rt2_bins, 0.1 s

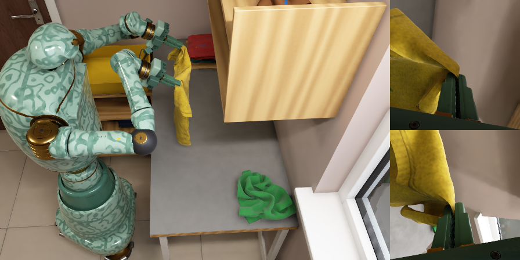R 485 -3 1236, 84 -1 -54, 53 -6 84, 3. L 499 216 1239, 85 -1 -52, 52 -4 85, 2. Base. Camera 501 -985 2193, 3 62 -78, 100 -5 0

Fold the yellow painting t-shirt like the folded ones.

0 125 123 126 137 130 121 255 137 121 126 133 125 119 255 128 128 128
